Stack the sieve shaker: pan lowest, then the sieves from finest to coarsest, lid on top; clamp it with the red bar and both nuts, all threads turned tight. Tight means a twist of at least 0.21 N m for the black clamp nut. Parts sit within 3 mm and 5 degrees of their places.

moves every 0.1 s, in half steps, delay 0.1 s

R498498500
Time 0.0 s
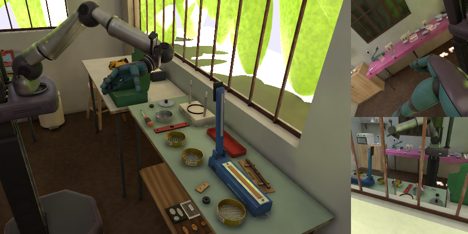C530 R463597459491539408401501511096t515488623i521606624m504606625r487607622l472604602e419554539

Rt500499499i500502499
Rt500492497i500509496m500505498r500503499
Rt499485492i500515491m500514492r500509495l499505497
Rt501480487i500522485m500516489r500515490l499511492
Rt501483487m500515488r500517488l498518484
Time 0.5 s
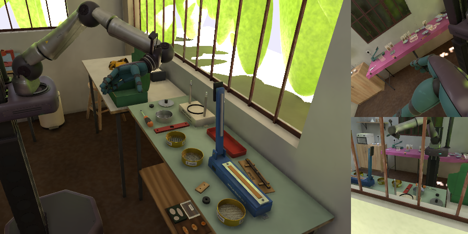C530 R463597459491539408401501511096t515481620i521613621m504612623r487610620l472605602e419554539

Rt499491491i500509491r500511491l499513487
Rt499495495i500504495m500508493r500508494
Rt500498497m500505496r500506495l499505494
Ri500502499l499502497
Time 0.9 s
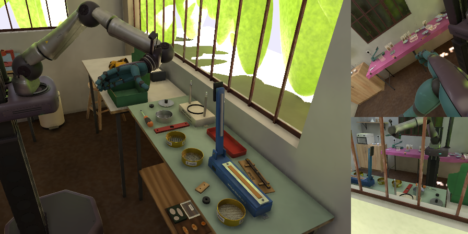C530 R463597459491539408401501511096t515465607i521628608m504627611r487626608l470622587e419554539

Rt500499499l500502498 B504498499
Rl500501499 B516493498
Rl500501500 B531487496
B544481495
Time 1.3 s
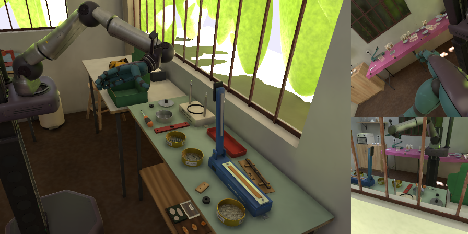C530 R463597459491539408401501511096t515464606i521630607m504630608r487631605l469625584e422554539

B552478494
B553478494
R498500498 B548480494
B537484495
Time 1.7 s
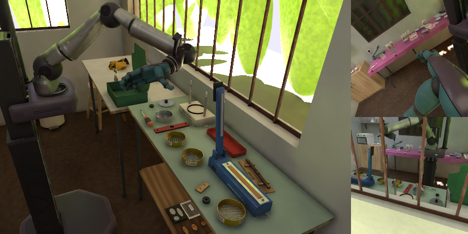C530 R483597459489539408401501512096t515464606i521630607m504630608r487631605l469625584e444555540

B522490497
hold
hold
hold
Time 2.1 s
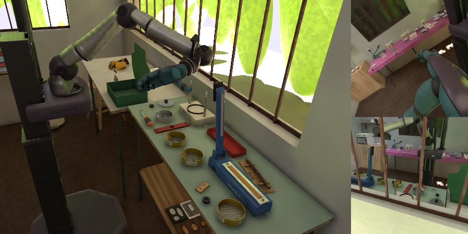C530 R497598458488539409401501513096t515464606i521630607m504630608r487631605l469625584e455554540

hold
hold
hold
hold
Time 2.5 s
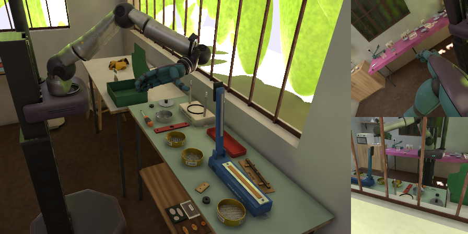C530 R496597458488539409401501513096t515464606i521630607m504630608r487631605l469625584e455554540

hold
R493508516502490500500t500506506i500490508m500491508r500490508l502493508
R489518532504480500500t500512510i500487510m500488510r500487510l502491510
R484530557508468502500i500487510m500488510r500487510l502491509
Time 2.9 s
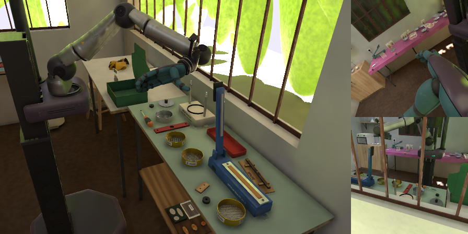C530 R496598458489539408401501513096t515465607i521628609m504629610r487629606l470623585e455554540

R479538573510460502500t500509506i500495504m500494504r500495504l501496504
R477544581510454504500t500506503i500495503m500495503r500496503l500496504
R477546583510452504500t500504502i500497502
R479548581510452504500t500500501i500495502
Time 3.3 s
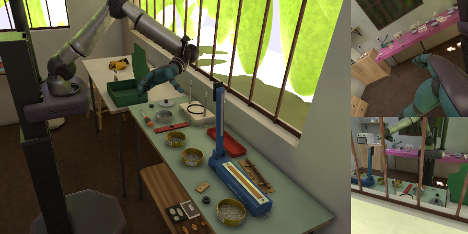C530 R494604469507543410400500492096t515477617i521616618m504617619r487617616l472615594e445546548

R479548581510452504500t500494497i500499501
R479548581510452506500t500499500
R479548581510450506500t500507502i500497501m500498501e437468526
R479548581508450508500t500518506i500492503m500495501
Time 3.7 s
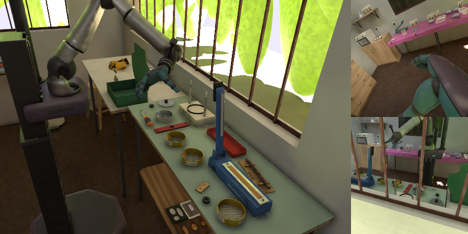C530 R492612482531548418407499464096t515475617i521613620m504615620r487615617l471612597e434538553

R481548579508450508500t500502501i500500499m501500500
R481548579508452508500t500496498i500504498m500502499
R483550579506452508500m500503500
R483550579506452508500
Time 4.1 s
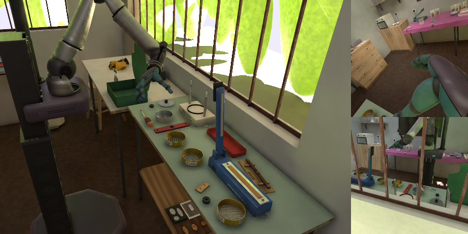C530 R490620496550553432420497439096t515483620i521611620m504613621r487615617l471612597e424534557

R483552581504450508500i500501500
R483552581504450510500
R483554581504450510500
R485554581504452510500
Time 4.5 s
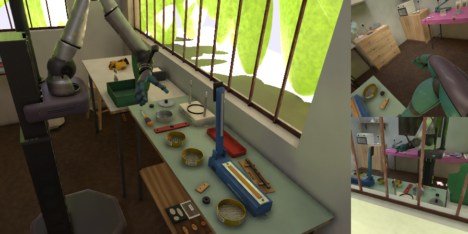C530 R488628509563557447438496422096t515480618i521614619m504615621r487615617l471612597e419532559

R485556581502452508500
R483558583502450508500
R483560585500450508500
R483560585500450508500
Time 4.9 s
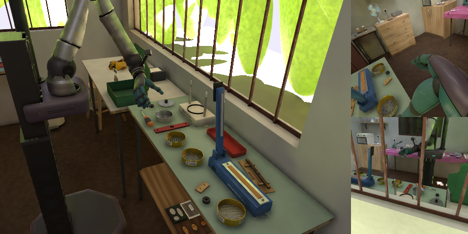C530 R486638525573561469465494406096t515480618i521614619m504614621r487615617l471612597e416533563

R483562587500450508500
R481564589498450508500
R479568591498450508500e496540566
R479570593498450506500
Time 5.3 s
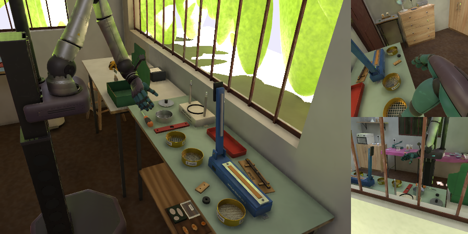C530 R483649541576564491494493400096t515480618i521614619m504614621r487615617l471612597e416537571

R479574595498450506500
R481576599496450506500
R481578601496450506500
R486582605496450504500
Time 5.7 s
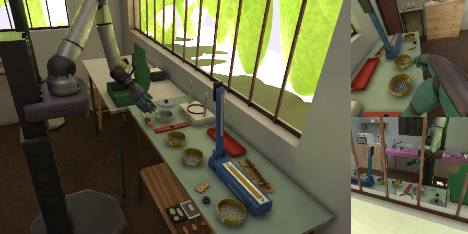C530 R480661557573567511522492403096t515480618i521614619m504614621r487615617l471612597e416546583

R488586604496452504500
R495586600496456504500
R503584594498462504500
R513568574498474502500
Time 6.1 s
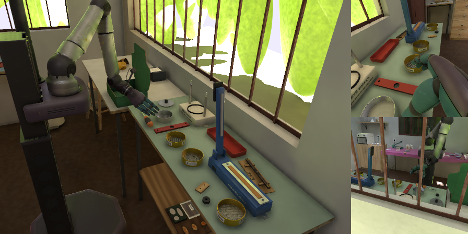C530 R478675576566570528548490413096t515480618i521614619m504614621r487615617l471612597e417558595

R516552553500484500500
R513528528500492500500
hold
R504502500
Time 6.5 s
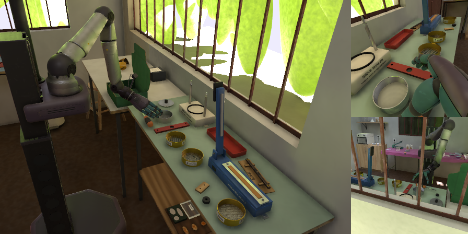C530 R480685587562570535558489419096t515480618i521614619m504614621r487615617l471612597e418568600

hold
hold
hold
R498498498
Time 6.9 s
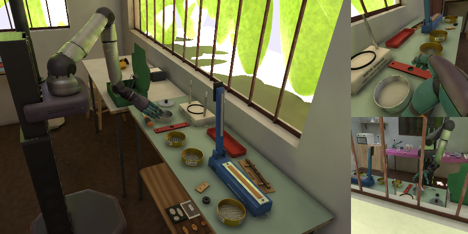C530 R481685587561570536559490420096t515480618i521614619m504614621r487615617l471612597e419568600

R500500500
R512508506
R526518513
R541528519
R549536524e518540511
R547540524
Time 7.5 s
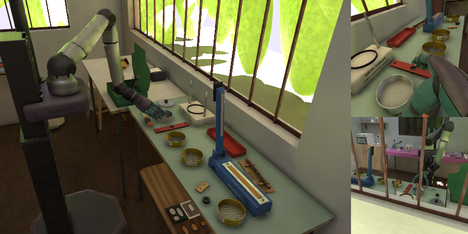C530 R484688589561570536559490420096t515480618i521614619m504614621r487615617l471612597e420571601

R543540525
R533534521
R527526515
R516516509
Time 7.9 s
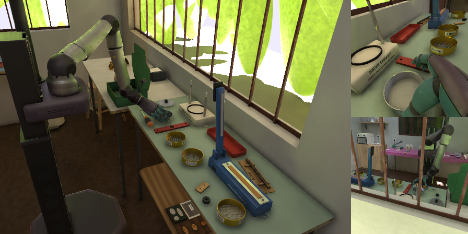C530 R492695594561570536559490420096t515480618i521614619m504614621r487615617l471612597e424578603

hold
hold
hold
hold
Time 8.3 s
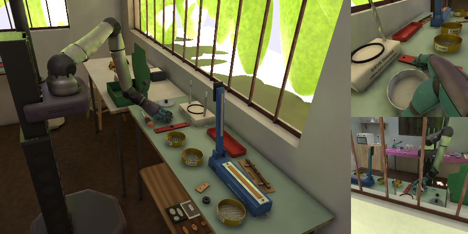C530 R494697595561570536559490420096t515480618i521614619m504614621r487615617l471612597e425580603

hold
hold
R498496496
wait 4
Rt500503501i501498501m500494501r499494502
Rt501509504
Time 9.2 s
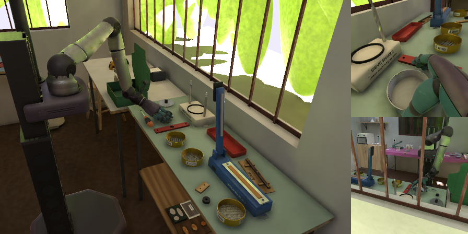C530 R493697595561570536559490420096t515480618i521614619m504614621r487615617l471612597e425580603

Rt501507503i501498501m499494501r499494502
Ri500498501m500494501r500494502
Ri500498501m500494501r500494502
Rt501502501i500498501m500494501r500494501
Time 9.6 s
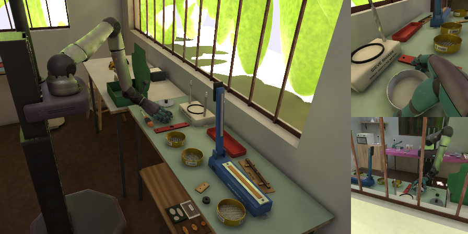C530 R493697595561570536559490420096t516488621i522611621m504606623r486607620l471612597e425580603

Rt501504501i500498501m500494500r500494501
Rt501505502i500498502m500494501r500494501
Rt500505501i500498501m500494500r500494501
Rt501509502i500498501m500494500r501494501
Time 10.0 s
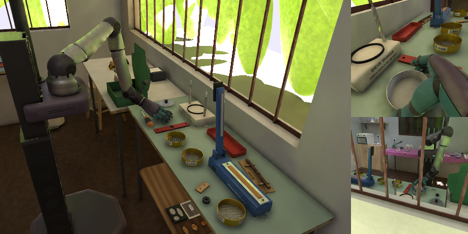C530 R493697595561570536559490420096t517490622i522610622m504601623r487599621l471612597e425580603

Rt501510502i500501499r501494501
Rt501510502i500500501r501494501
Rt500510503
hold
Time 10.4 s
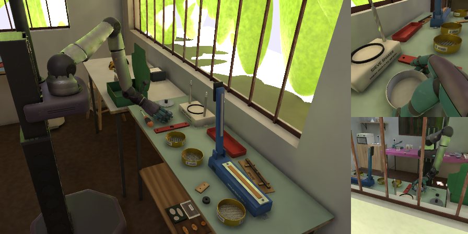C530 R493697595561570536559490420096t518491623i522609623m504600623r487596622l471612597e425580603

R500490496i500504498
R500476496
R500458496
R498442498
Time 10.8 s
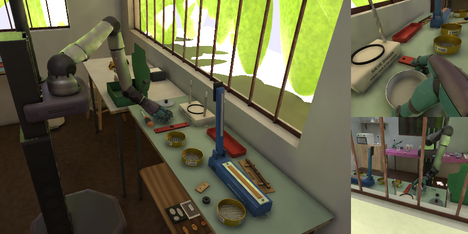C530 R494695595561570536559490420096t519492624i522612621m504600623r487596622l471612597e425579602

R498438498
R498446498
R498462496
hold
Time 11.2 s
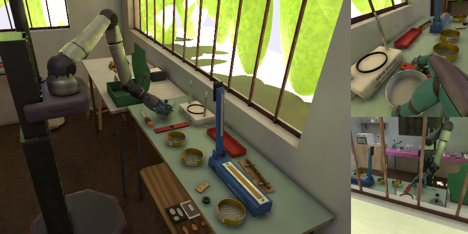C530 R493686595561570536559490420096t519491624i522612621m504600623r487596622l471612597e423570599

hold
R500496498
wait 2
R512490494500508502500
R526480491500518502500
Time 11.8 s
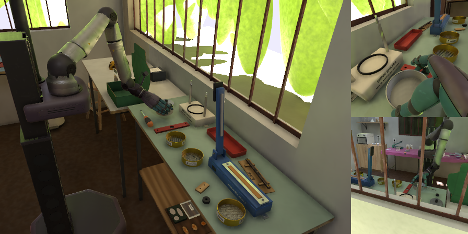C530 R493684595561570536559490420096t519491624i522612621m504600623r487596622l471612597e422568598

R544466486500530504500
R558460486498536504500
R576462493500536504500
R588470503500530502500
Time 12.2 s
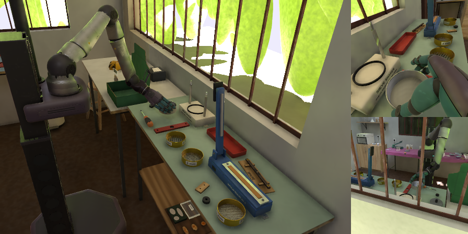C530 R498681593564571529550490414096t519491624i522612621m504600623r487596622l471612597e424565595

R582482509500520500500
R564492512
R538496509
hold
